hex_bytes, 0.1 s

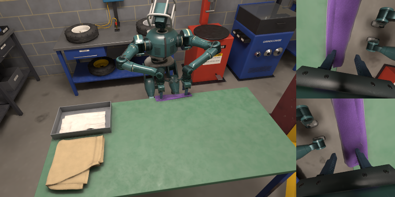R 52 988 1087, 1 100 0, 14 0 -99, 54. L 249 987 1114, 0 100 2, -14 -2 99, 54. Base. Camera 1823, -3 69 73, 100 5 0

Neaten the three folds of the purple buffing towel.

7FF7F08068008008007407FE8157FA7FE7F680D744800800800
